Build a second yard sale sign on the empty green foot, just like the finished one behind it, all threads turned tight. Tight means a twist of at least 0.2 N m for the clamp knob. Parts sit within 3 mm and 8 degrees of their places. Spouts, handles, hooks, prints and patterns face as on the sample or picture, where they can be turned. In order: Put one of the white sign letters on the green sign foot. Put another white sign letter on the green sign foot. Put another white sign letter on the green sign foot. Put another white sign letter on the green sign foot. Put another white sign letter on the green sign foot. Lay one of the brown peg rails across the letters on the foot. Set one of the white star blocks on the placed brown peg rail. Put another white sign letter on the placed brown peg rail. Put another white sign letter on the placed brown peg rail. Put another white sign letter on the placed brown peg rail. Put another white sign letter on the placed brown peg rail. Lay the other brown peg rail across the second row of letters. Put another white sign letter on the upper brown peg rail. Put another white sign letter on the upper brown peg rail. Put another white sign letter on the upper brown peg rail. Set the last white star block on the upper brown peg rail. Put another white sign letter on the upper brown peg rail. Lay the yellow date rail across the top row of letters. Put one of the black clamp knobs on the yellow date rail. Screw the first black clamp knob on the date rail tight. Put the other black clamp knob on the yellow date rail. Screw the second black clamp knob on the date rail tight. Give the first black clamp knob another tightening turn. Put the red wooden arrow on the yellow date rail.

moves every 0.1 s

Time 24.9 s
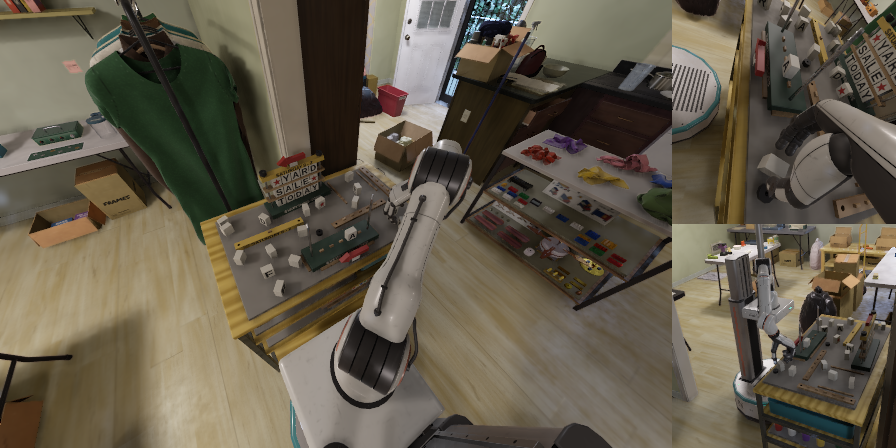C548 R574679422521598500402521500048t521532677i533601678m509601678r486557594l470555584e550566344 E469549

R504517499501500499500
R502508499
hold
hold
hold
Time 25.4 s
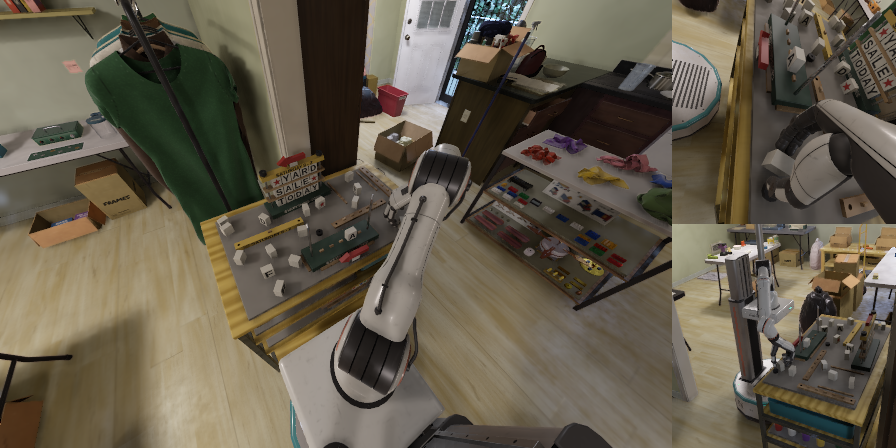C548 R575683422522598501402522500048t521532677i533601678m509601678r486557594l470555584e551567345 E469549

Rt500503500i500497500m500497500
Rt500508500i500491500m500492500
Rt500512500i500488500m500488500
Rt500511500i500488500m500488500
Rt500509500i500494500m500495500
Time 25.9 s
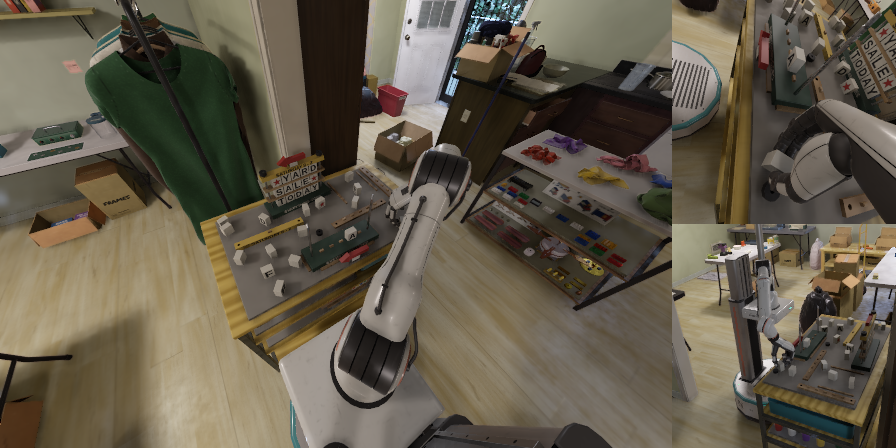C548 R575683422522598501402522500029t522541677i534591678m509592678r486557594l470555584e551567345 E469549

Rt500499500i500499500
Rt501509497i499496498m500496498r500500498l500500499
Rt502519494i498490497m499491496r500500496l501500496
Rt502526491i498487495m499488494r500500496
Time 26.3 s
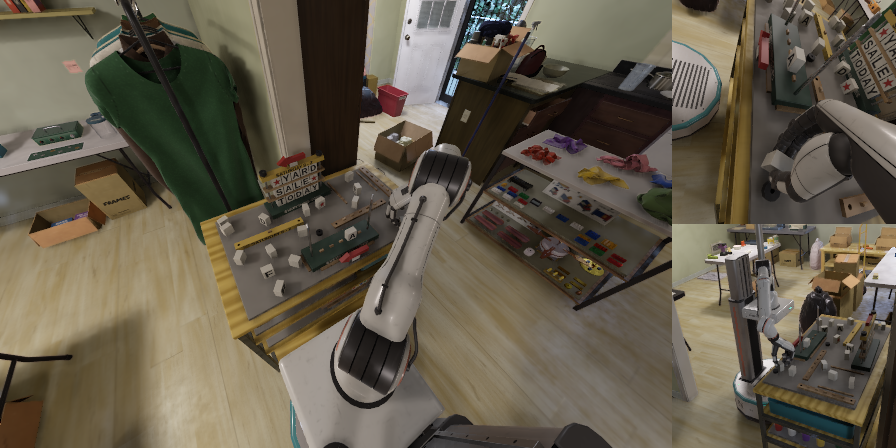C548 R575683422522598501402522500023t522544676i533588678m509589678r486557592l470556583e551567345 E469549

Rm499488495r500500496l501501496
Rt502525492i498485496m499487495r500500496l501501496
Rr500500496
Rr499501496l500501497
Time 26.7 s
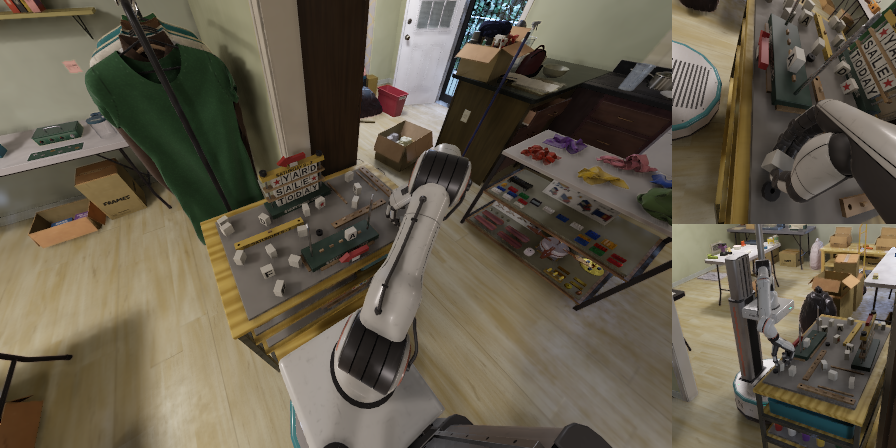C548 R575683422522598501402522500022t521545676i533588678m508588678r487557587l470557578e551567345 E469549

R499497499i498486495r499501496l500501497
R499490499500502500500
R498480499500504500500r500501496l500501497
R495473498500509500500
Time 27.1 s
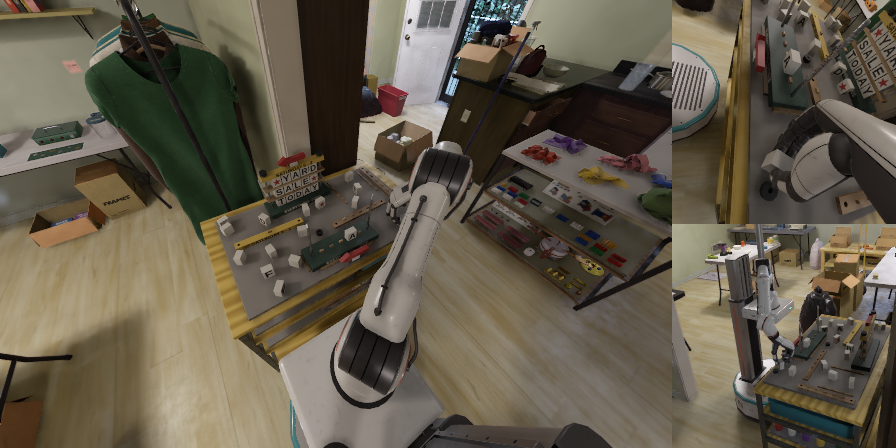C548 R574680422522598501402522502022t521545676i533588678m508588678r486557583l470558575e551565343 E469549

R493469497500515501500
R492472497500518501500r500502498l500501498
R492476496500519501500
R491481496500518501500
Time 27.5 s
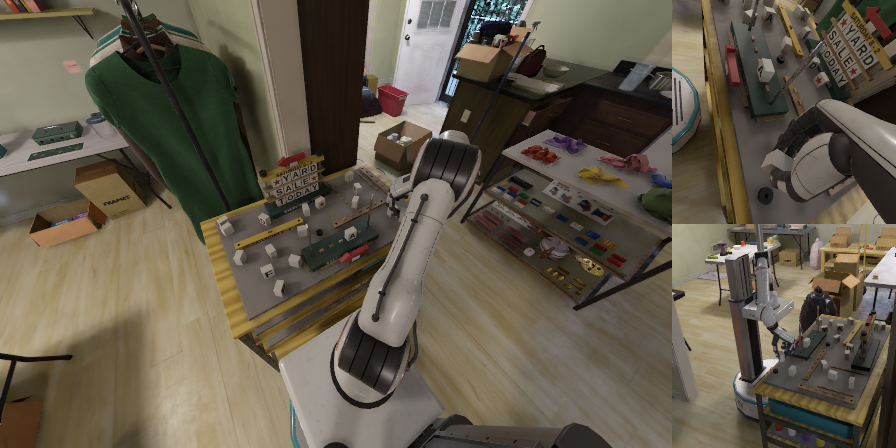C548 R571667421520598495406521528022t521545676i533588678m508588678r486559580l469559572e548556337 E469549

R492483496501518500500r499502499
R492485495501519500500
R491487495501518501500
R492488495501518501500
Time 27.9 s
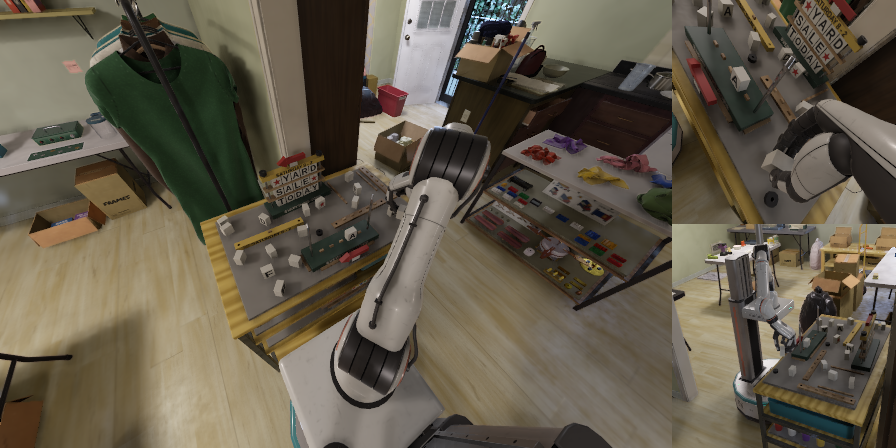C548 R567661419517598490417519553022t521545676i533588678m508588678r486561579l469559572e544548330 E469549

R492490494501518500500
R492490493501518500500
R492491493501518500500
R492492493501519501500
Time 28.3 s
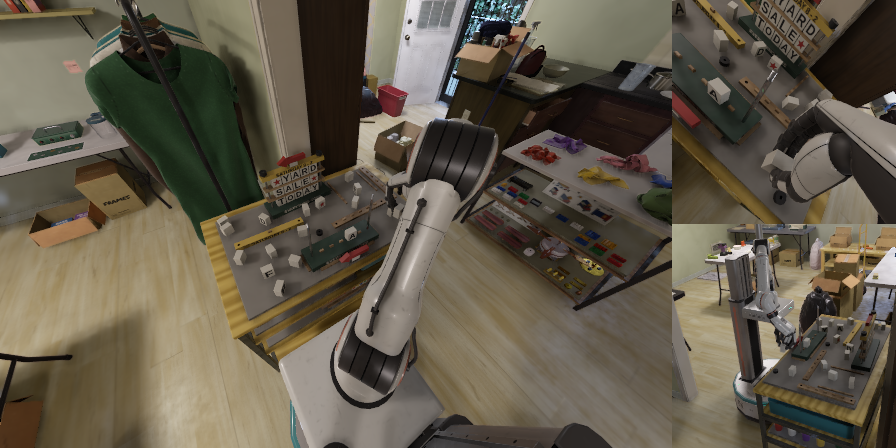C548 R564657417513598487435518574022t521545676i533588678m508588678r486561579l469559572e540542322 E469549

R492494493501518500500
R492495493501517500500
R492495492501518500500
R492495492501518500500
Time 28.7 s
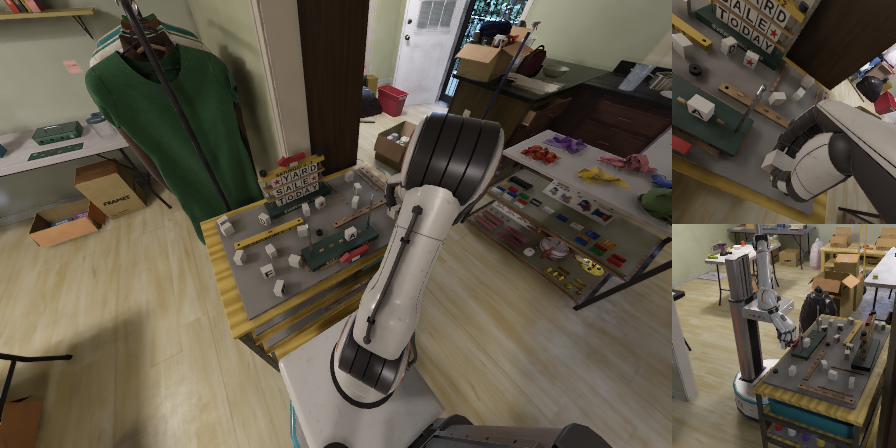C548 R560655414508599485459517589022t521545676i533588678m508588678r486561579l469559572e535537315 E469549

R492496492501518500500
R492497493501518500500
R492497493501518500500
R491497492501518500500
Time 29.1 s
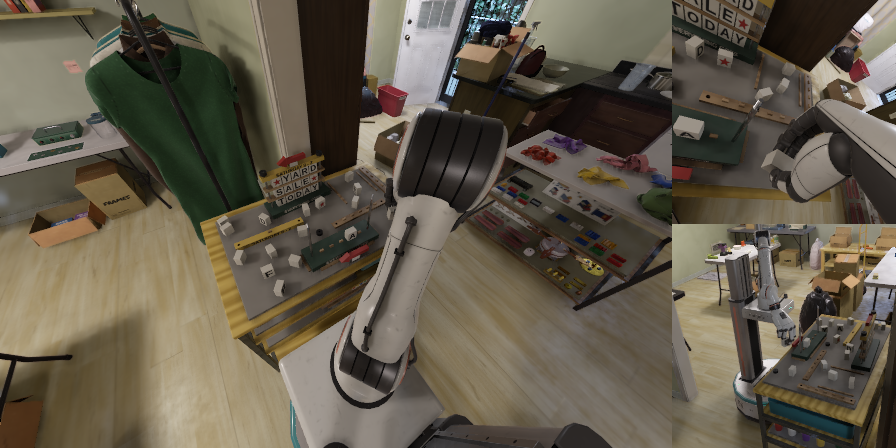C548 R557654411503599485485515598022t521545676i533588678m508588678r486561579l469559572e530533308 E469549

R492497492501518500500
R492498493500518499500
R491498493500518499500
R491499493501518500500
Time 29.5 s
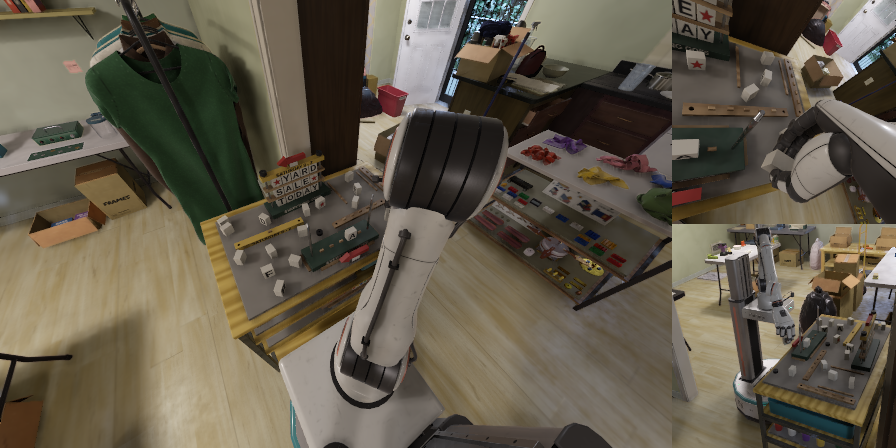C548 R554654408499599485509515598022t521545676i533588678m508588678r486561579l469559572e526531302 E469549

R491499493501518500500
R491499494500518499500
R491499494500519499500
R491499494501518500500
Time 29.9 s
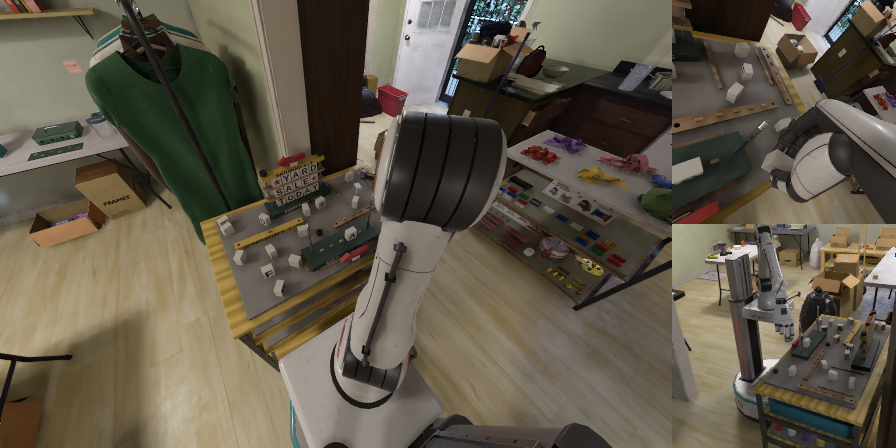C548 R550654405495599488540513591022t521545676i533588678m508588678r486561579l469559572e522530298 E469549

R490499494501518500500
R490499495500518499500
R491500495500519499500
R491500495500519500500
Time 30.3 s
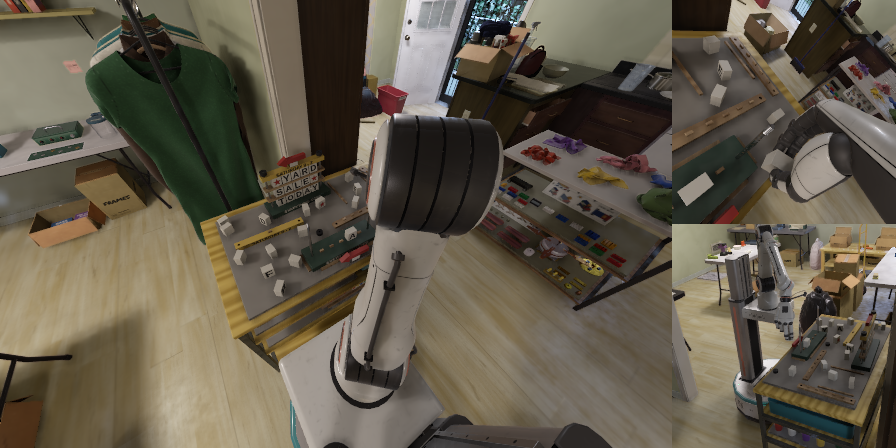C548 R546654403492599491564511576022t521545676i533588678m508588678r486561579l469559572e520529296 E469549

R490500495500519500500
R490499496500518499500t502524492i498485495
R490500496500518499500
R491500496500519500500
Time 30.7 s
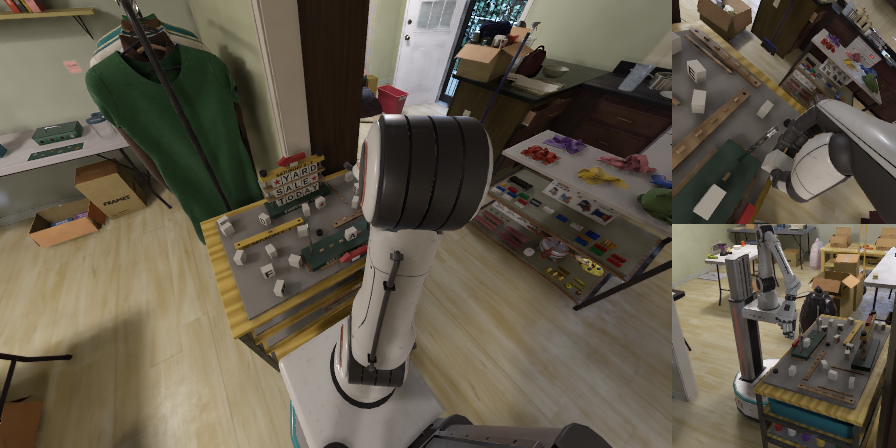C548 R542653402491599495583510556022t521545676i533588678m508588678r486561579l469559572e518529297 E469549

R491500497499518500500
R490500497499518500500
R490500498500518500500
R491501498500518500500
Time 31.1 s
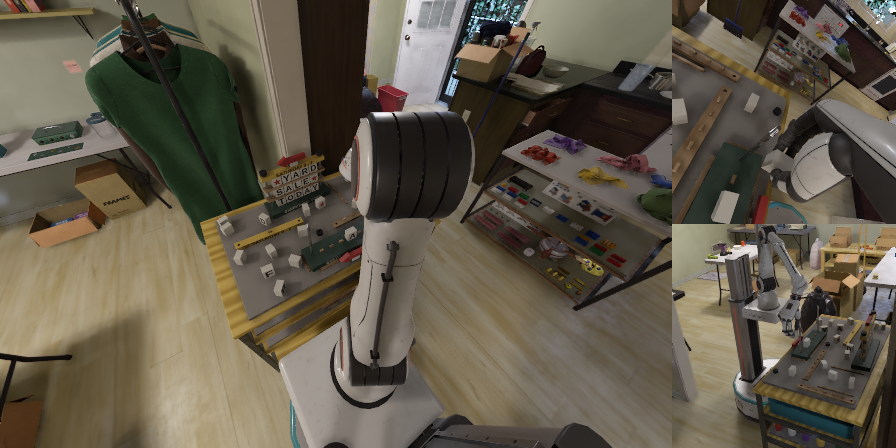C548 R537654401490600499595510530022t521545676i533588678m508588678r486561579l469559572e517530301 E469549

R491500498499518500500
R491501498499518500500
R492500499500518500500
R492500500500518500500
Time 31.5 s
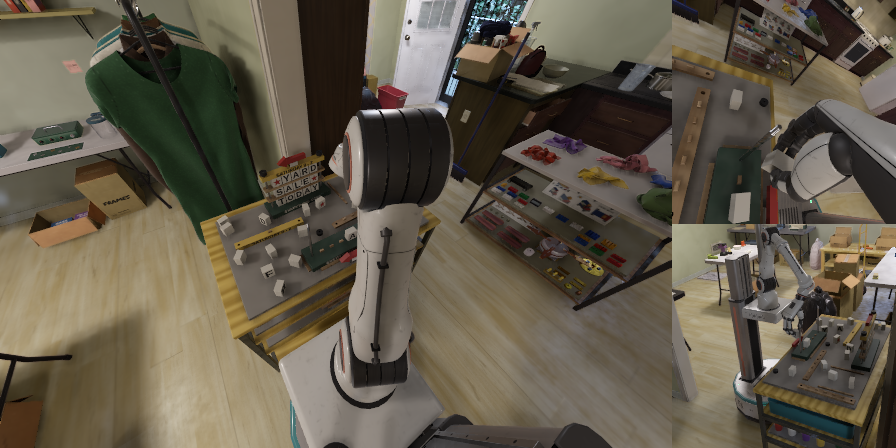C548 R534654400491600502600509502022t521545676i533588678m508588678r486561579l469559572e515532307 E469549

R492501500499518500500
R492501501499518500500
R493501501500518500500
R494501501500518501500
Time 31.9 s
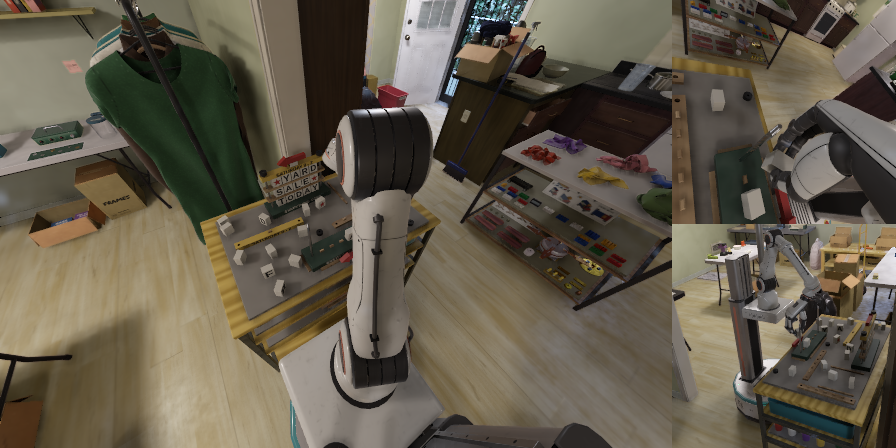C548 R530654401492600504596509475022t521545676i533588678m508588678r486561579l469559572e513535314 E469549

R494502502499519501500
R495502503499518501500
R496502503500518501500
R497502504500518501500
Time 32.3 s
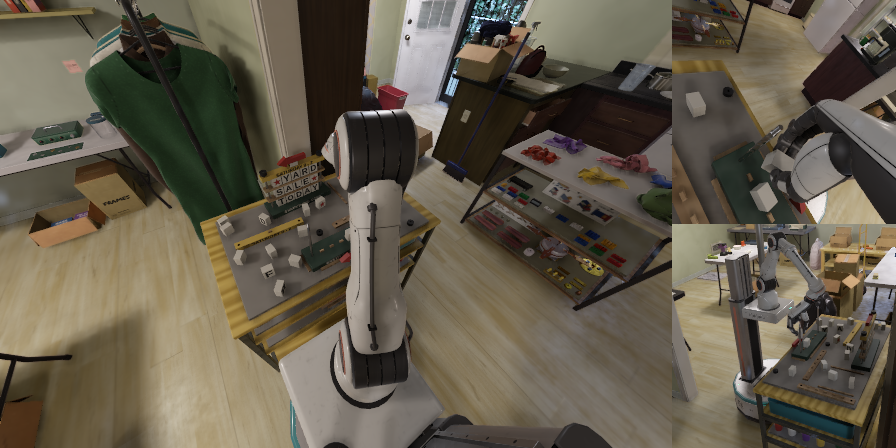C548 R528655402492600506587510451022t521545676i533588678m508588678r486561579l469559572e513539322 E469549

R496503504500518501500
R497504505501518501500
R498504505501518501500
R498505505500517502500
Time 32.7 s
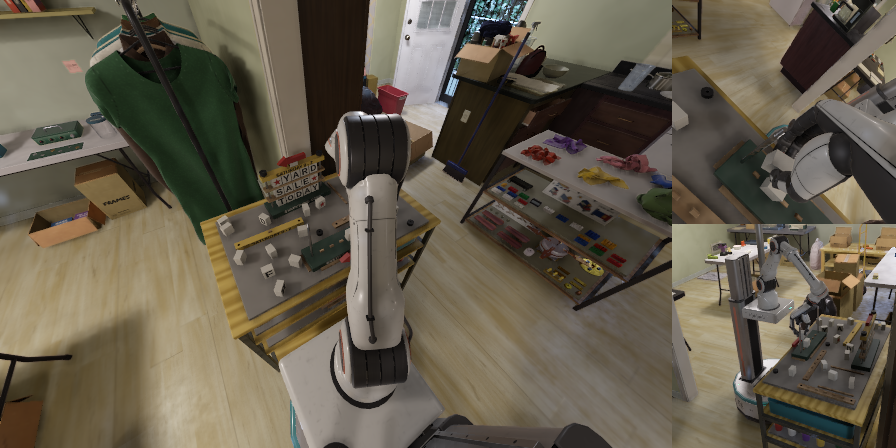C548 R526657405494599509567511427022t521545676i533588678m508588678r486561579l469559572e513543329 E469549

R498507505500516502500
R500509504501512501500
R500509502501508501500
R500505501
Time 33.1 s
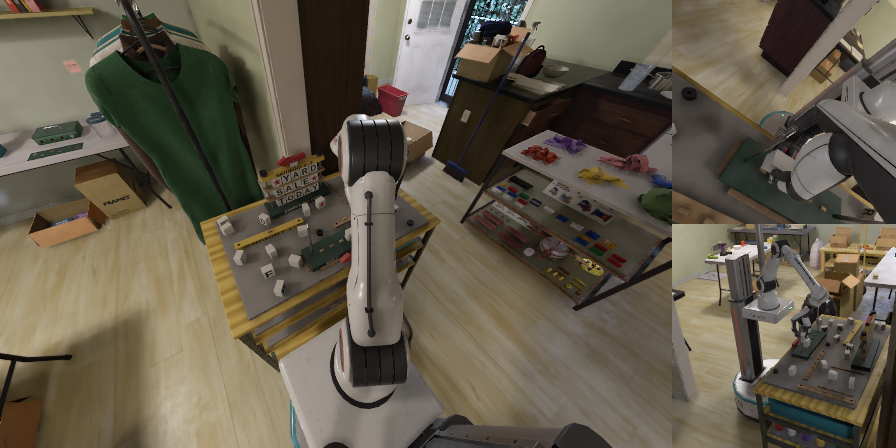C548 R526661407494599511551512415022t521545676i533588678m508588678r486561579l469559572e514547334 E469549

hold
hold
hold
R500501497501501500500
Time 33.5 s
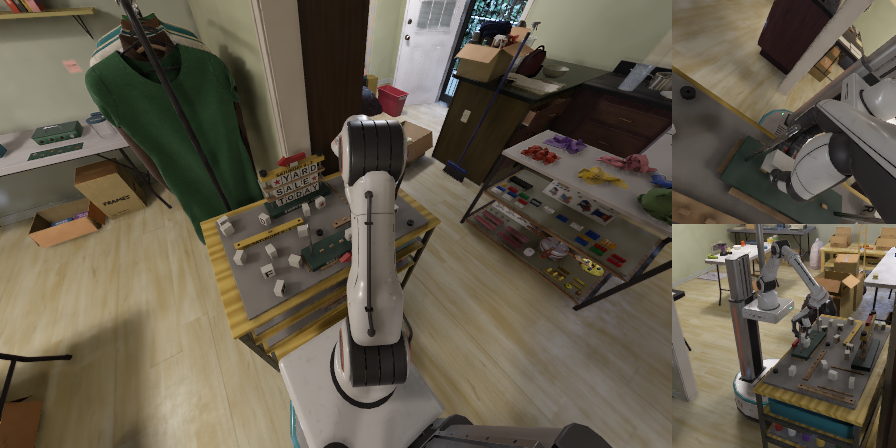C548 R526661407493599511551513415022t521545676i533588678m508588678r486561579l469559572e514547335 E469549

R499504496501501501500
R499511497
R500518499
R500523499
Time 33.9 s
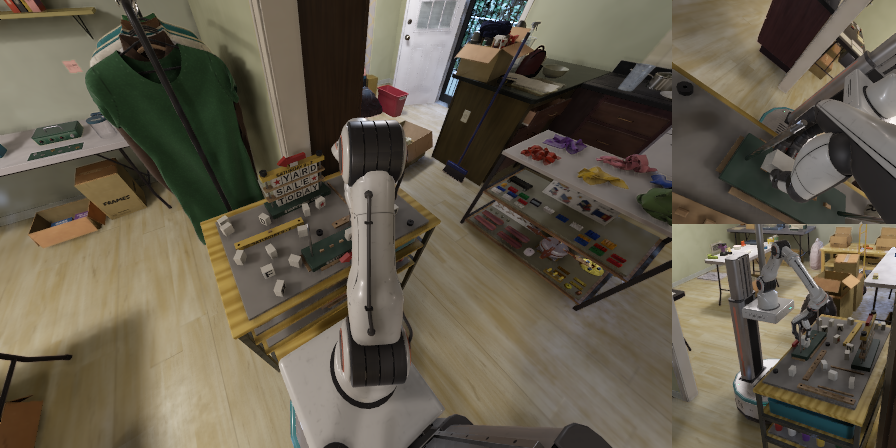C548 R525666407493599512550514415022t521545676i533588678m508588678r486561579l469559572e514548336 E469549

R500523498t502523493m500486494
R500516498
R500509499
R500506499
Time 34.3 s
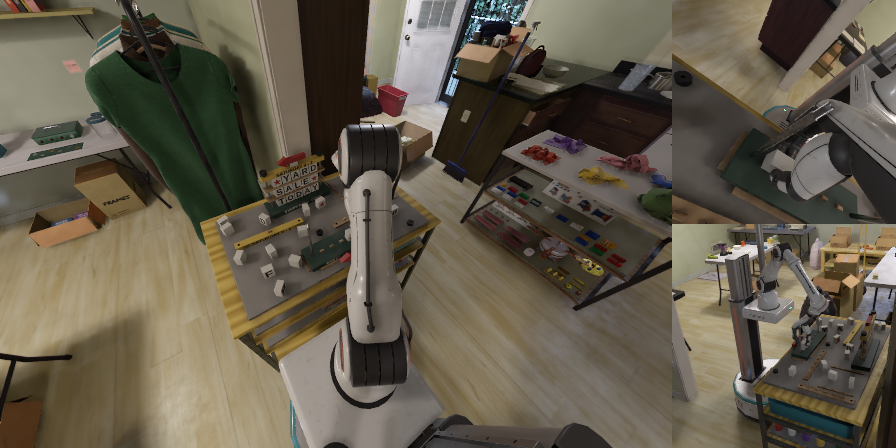C548 R525674407493599512550514415022t521545676i533587678m509588678r486561579l469559572e514551339 E469549

R500506499
R501504499
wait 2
R500500499t501518495i498489496m499490496
R500499499t500506499i499496499m500497499
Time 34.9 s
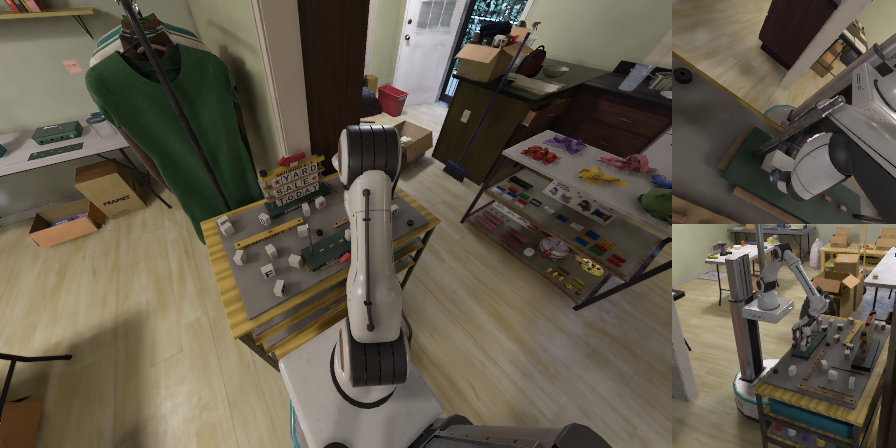C548 R525676407493599512550514415022t521544676i533587678m509588678r486561579l469559572e514551339 E469549

Rt500499500i500501500m500501500
R500498499t500499500i500501500
Rt500499500i500502500m500502500
Rt500498500i500502500m500502500
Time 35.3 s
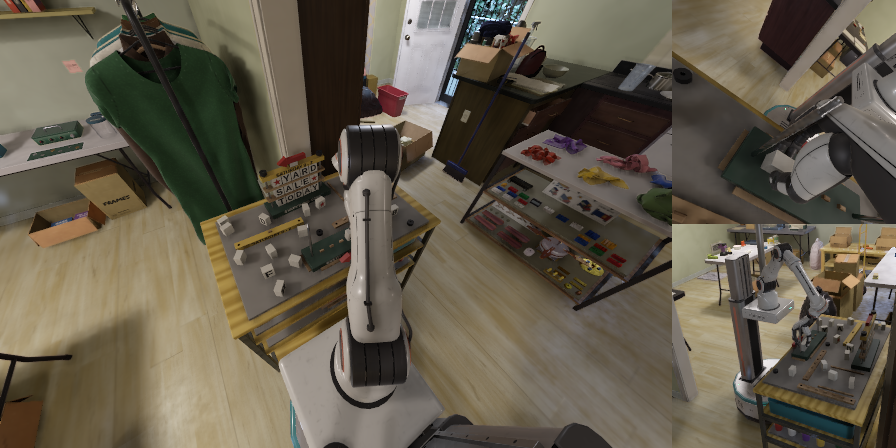C548 R525676407493599512550514415026t521542676i533589678m509590678r486561579l469559572e514551339 E469549

Rt500495500i500507500m500507500r500499502l500499502
Rt500494500m500506500
Rt501497500r500497509l500499506
R501498499t501499500r500498506l501497509
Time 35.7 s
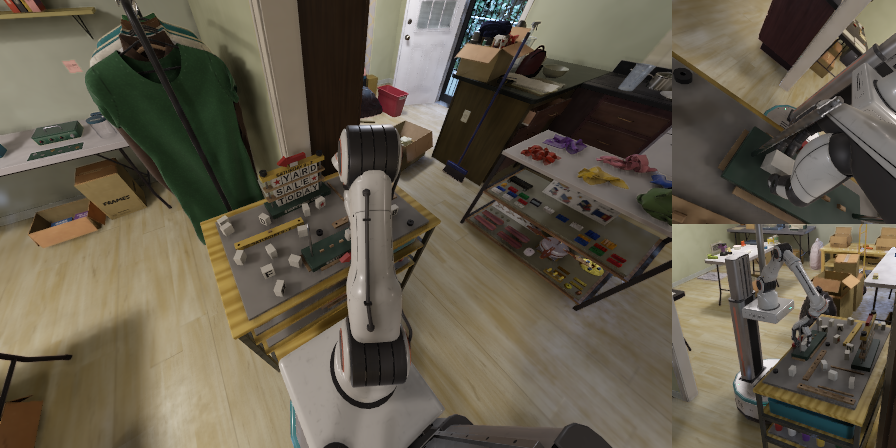C548 R525676407493599512550514415038t521537676i533596678m509596678r486558585l468558576e514551339 E469549

R500490499t500494500i500506500m500506500r500497506
R499479498500498500500t500489500i500512500m500511500r500498505l501500504
R495467495500493499500t500487500i500513500m500512500l501500502
R491461491500489498500l501500502
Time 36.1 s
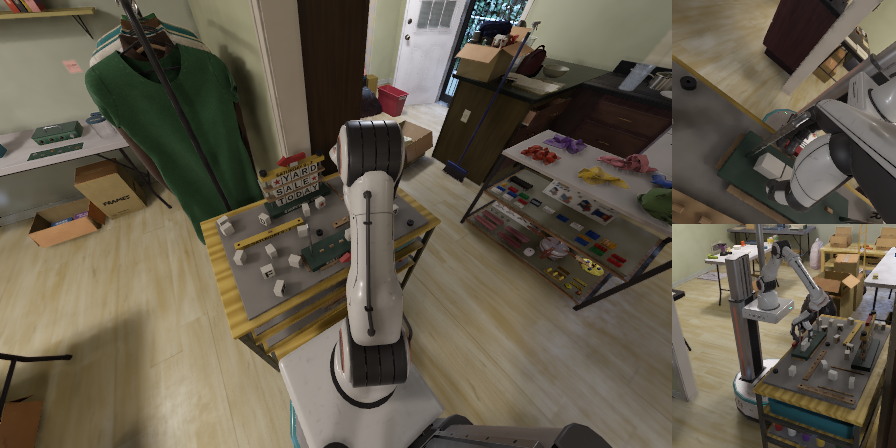C548 R524665405493599512556514418061t521526676i533608678m509608678r486556591l469556582e513548335 E469549

R488466489500485498500r500501502
R487476489499482498500r500501502l501499502
R487485490499481498500r500501502
R487489490499482498500
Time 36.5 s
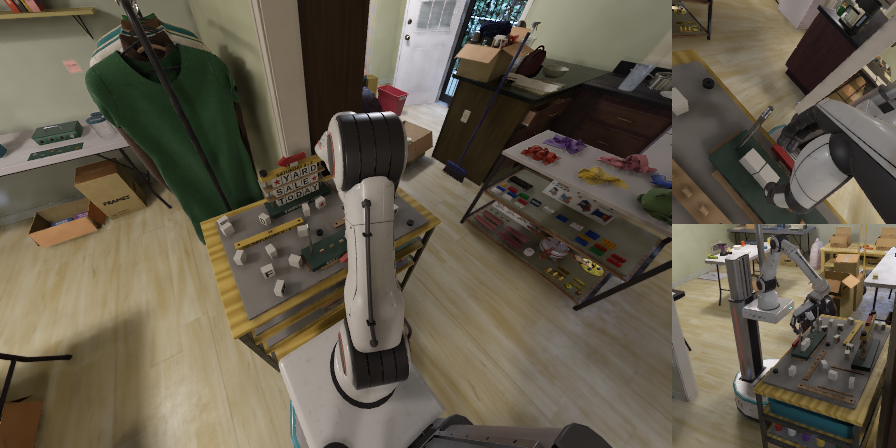C548 R519656401493599509576511436065t521523676i533610678m509609678r486557593l470555585e510541325 E469549

R487492491500482498500
R488494493500482499500
R488496494500481499500
R489496495500481499500
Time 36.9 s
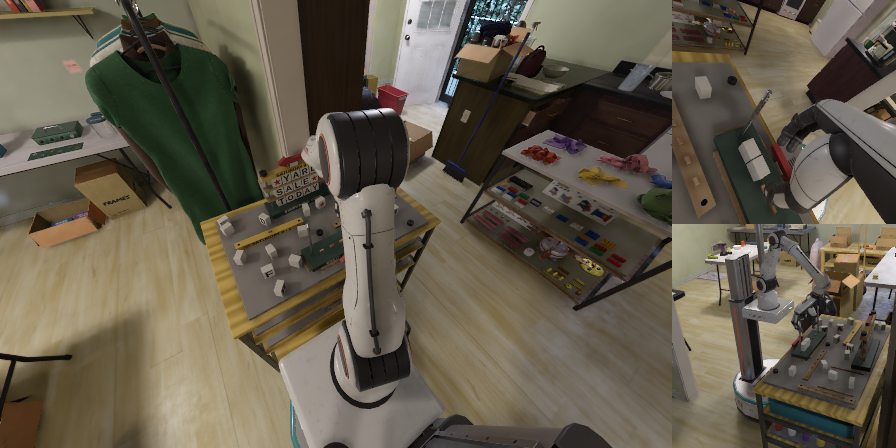C548 R513654398493599507591510460065t521523676i533610678m509609678r486557593l470555585e508537317 E469549

R489497496500482499500
R489498498500482499500
R490499499500482500500
R490499500500482500500
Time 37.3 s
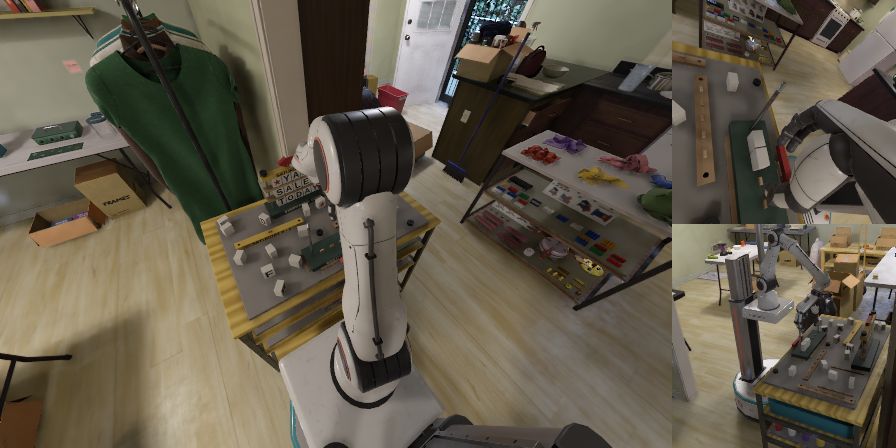C548 R509653398492600505598509484065t521523676i533610678m509609678r486557593l470555585e507534311 E469549

R491499502500482500500
R491500503500482500500
R491500505500482501500
R492500506500482501500
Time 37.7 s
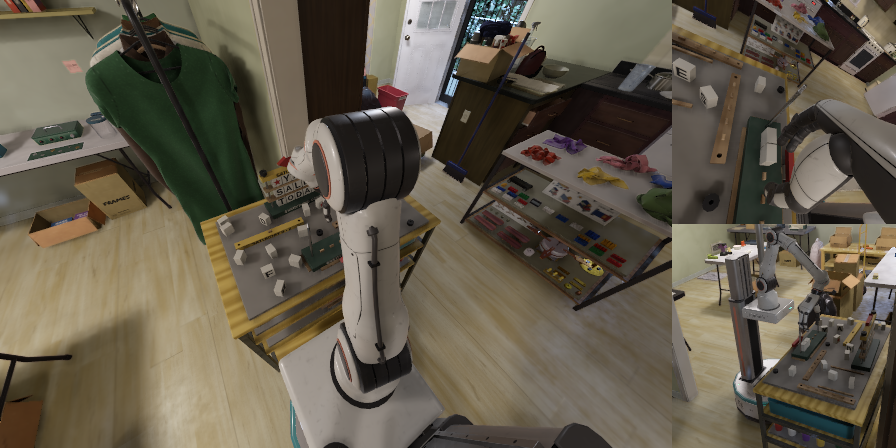C548 R504653400491600501598509515065t521523676i533610678m509609678r486557593l470555585e508533307 E469549

R492500507500482500500
R492500507500482500500
R492500508500482501500
R493500509500482501500
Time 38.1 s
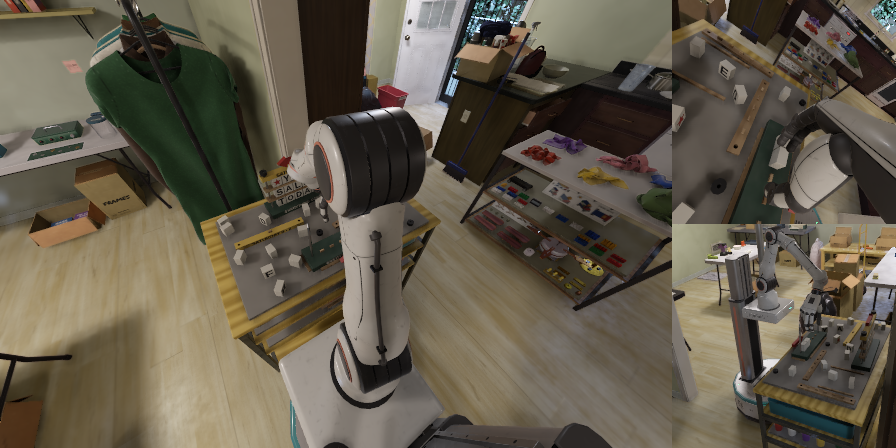C548 R501654403491600498590509542065t521523676i533610678m509609678r486557593l470555585e508532305 E469549

R493500510500482500500
R493501510500481500500
R493501510500481501500
R494501510500482501500
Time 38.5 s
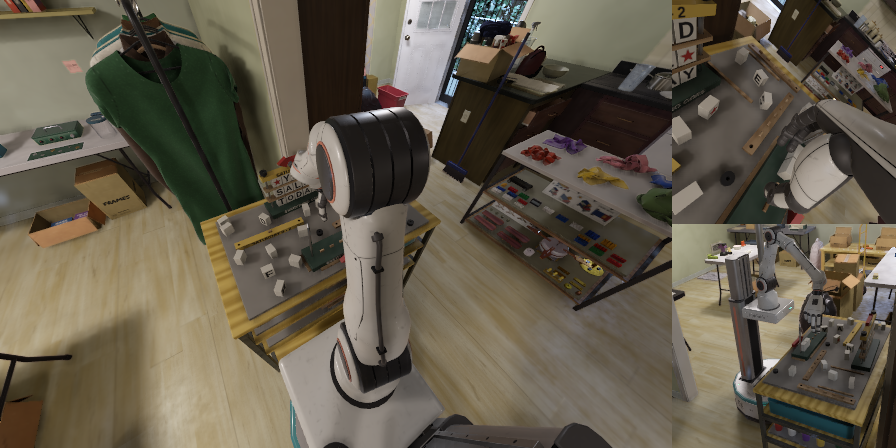C548 R497655408492600494574510566065t521523676i533610678m509609678r486557593l470555585e509532305 E469549

R494501511500483500500
R493501511500482500500
R493501511500482500500
R493501511500482500500
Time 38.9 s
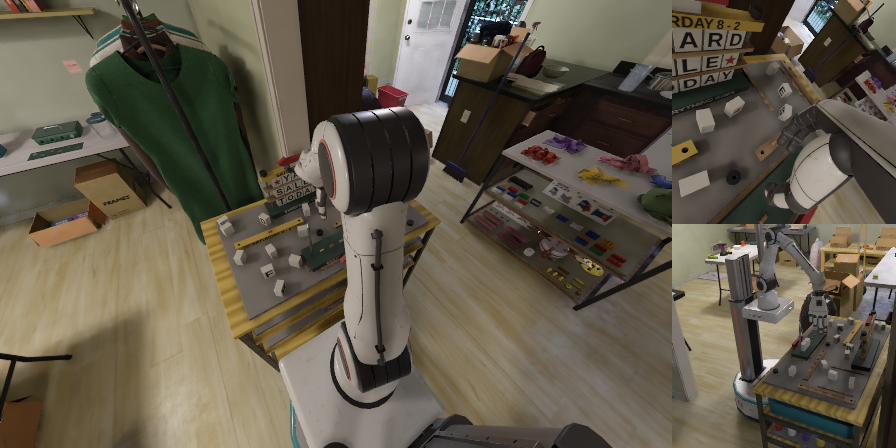C548 R494655413496599491553510584065t521523676i533610678m509609678r486557593l470555585e509532306 E469549

R493502511500482500500
R493501510501482501500
R493500510501482501500
R494501510500482500500
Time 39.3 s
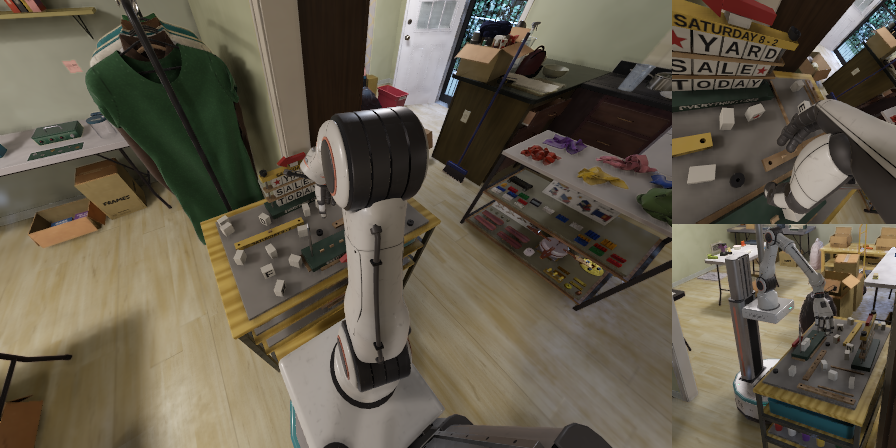C548 R491656418499599490527510596065t521523676i533610678m509609678r486557593l470555585e510533308 E469549

R493501509500482500500
R493501508501482500500
R494500508501483500500
R494501508501483500500
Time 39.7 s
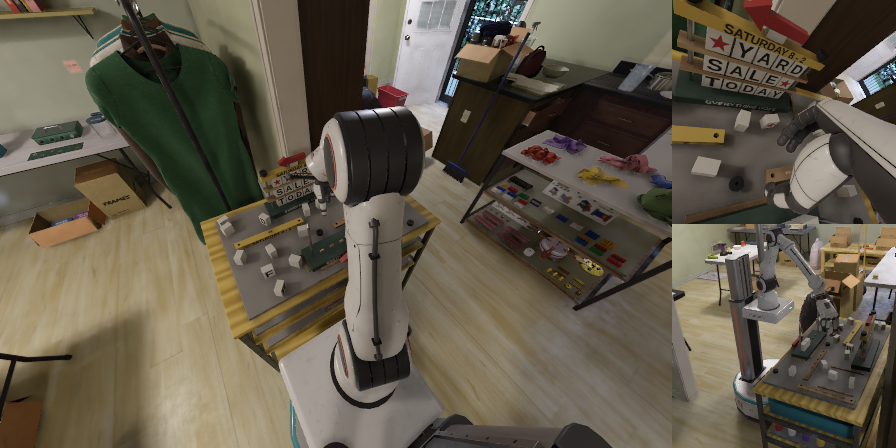C548 R488657421503599489504510599065t521523676i533610678m509609678r486557593l470555585e510534311 E469549

R493502507501482500500
R493501506501482500500
R493501506501482500500
R493501506501482501500
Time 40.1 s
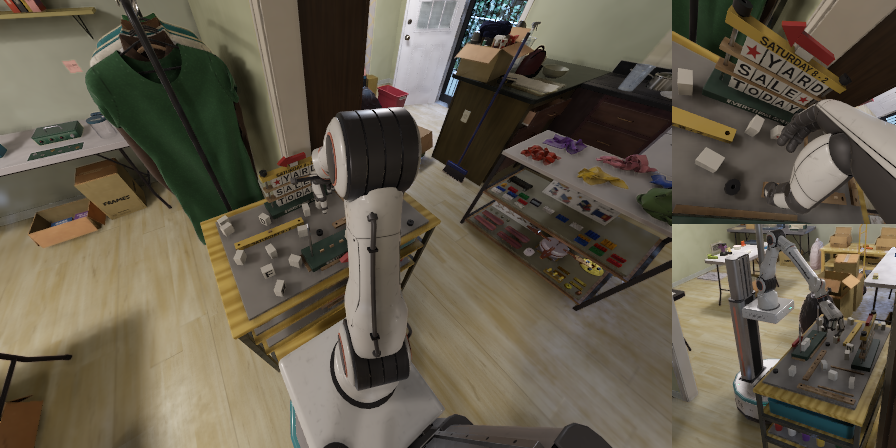C548 R485658425508599492472510595065t521523676i533610678m509609678r486557593l470555585e511535315 E469549

R493502505501482501500
R493501505501482501500
R493502505500482501500
R492501505501482501500
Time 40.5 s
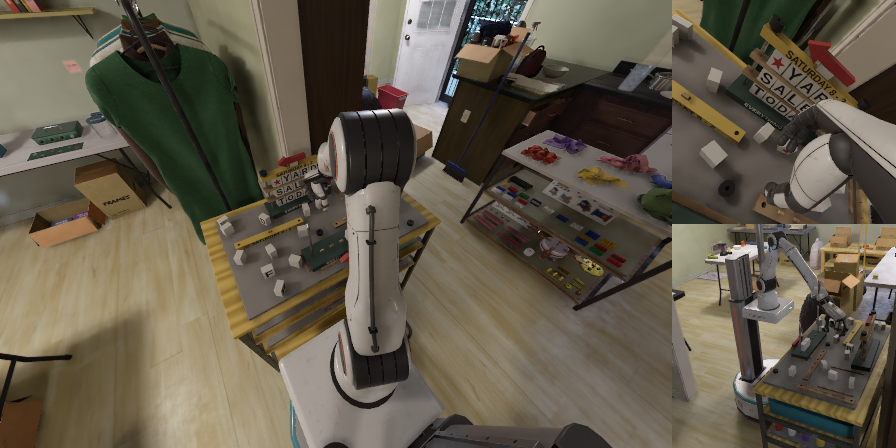C548 R481659428510599496446509584065t521523676i533610678m509609678r486557593l470555585e511537319 E469549

R492502504501482501500
R493501504501482501500
R493501504500482501500
R492501504500482501500
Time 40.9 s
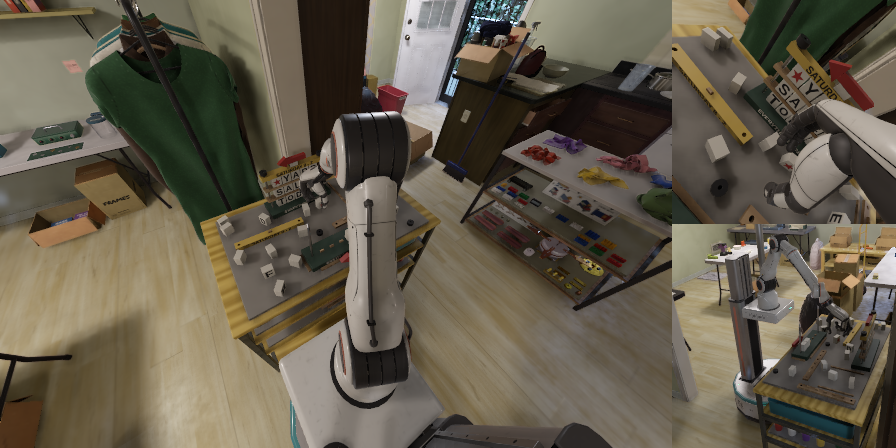C548 R478660430511599500425508566065t521523676i533610678m509609678r486557593l470555585e511540324 E469549

R492502504501482502500
R493502504501482502500
R494502504501482502500
R494502505501482501500
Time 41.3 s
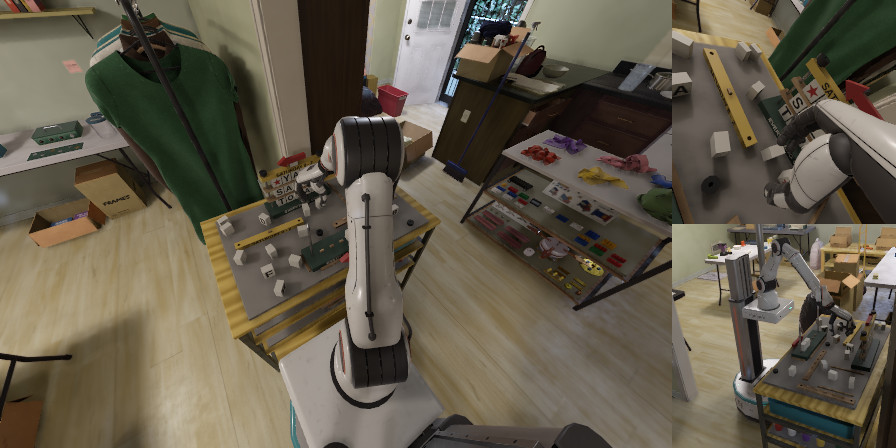C548 R475661433509600505410506542065t521523676i533610678m509609678r486557593l470555585e512545331 E469549

R493501505500482501500
R493502505500482502500
R493502505500482502500
R493503505501482502500
